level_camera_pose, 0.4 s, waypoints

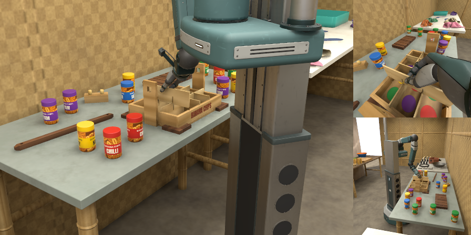R -48 457 1436, -62 75 24, 46 10 88, 0, tips 17 40 125, 21 53 123, 4 53 123. Base. Camera 572, 0 37 93, 100 1 0
R488614609438575524546510588000t500500500i500500500m500500500 B500500500

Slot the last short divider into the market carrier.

R488617609438575523545510589000t503527488i499482490m501491495 B500500499
